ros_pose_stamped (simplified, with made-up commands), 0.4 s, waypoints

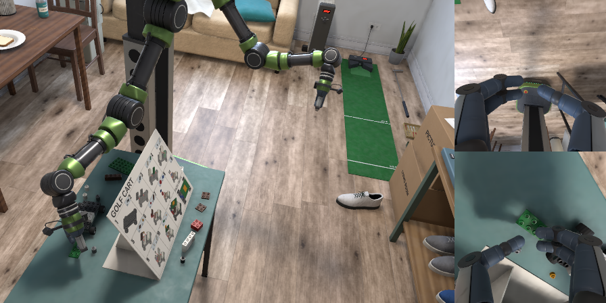R 105 -852 35, 0 1 -100, -87 50 0, 15, tips 0 -17 130, 12 16 130, -12 16 131. L 658 153 161, 0 0 -100, 5 -100 0, 20, tips 0 19 129, 12 -18 131, -12 -18 131. Base. Camera 747 -1443 1142, -22 73 -64, 92 37 10
right_pose: {position: {x: 0.1049, y: -0.8523, z: 0.0348}, orientation: {x: -0.501, y: 0.865, z: 0.004, w: 0.003}}
right_gripper: {position: 0.0153}
right_thumb: {thumb_x: 0.0000, thumb_y: -0.0167, thumb_z: 0.1297}
right_index: {index_x: 0.0115, index_y: 0.0158, index_z: 0.1305}
right_middle: {middle_x: -0.0115, middle_y: 0.0156, middle_z: 0.1308}
left_pose: {position: {x: 0.6575, y: 0.1530, z: 0.1606}, orientation: {x: 1.000, y: 0.027, z: 0.000, w: 0.000}}
left_gripper: {position: 0.0201}
left_thumb: {thumb_x: 0.0000, thumb_y: 0.0191, thumb_z: 0.1292}
left_index: {index_x: 0.0115, index_y: -0.0181, index_z: 0.1308}
left_middle: {middle_x: -0.0115, middle_y: -0.0181, middle_z: 0.1308}
base: {forward: 0.0000, left: 0.0000, turn_left: 0.000}

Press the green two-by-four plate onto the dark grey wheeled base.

right_pose: {position: {x: 0.1054, y: -0.8516, z: 0.0310}, orientation: {x: -0.501, y: 0.865, z: 0.002, w: 0.002}}
right_gripper: {position: 0.0145}
right_thumb: {thumb_x: 0.0000, thumb_y: -0.0164, thumb_z: 0.1299}
right_index: {index_x: 0.0115, index_y: 0.0153, index_z: 0.1306}
right_middle: {middle_x: -0.0115, middle_y: 0.0153, middle_z: 0.1306}
left_pose: {position: {x: 0.6576, y: 0.1539, z: 0.1600}, orientation: {x: 1.000, y: 0.026, z: 0.000, w: 0.002}}
left_gripper: {position: 0.0205}
left_thumb: {thumb_x: 0.0000, thumb_y: 0.0193, thumb_z: 0.1293}
left_index: {index_x: 0.0115, index_y: -0.0184, index_z: 0.1310}
left_middle: {middle_x: -0.0115, middle_y: -0.0184, middle_z: 0.1310}
base: {forward: -0.0004, left: 0.0002, turn_left: 0.000}
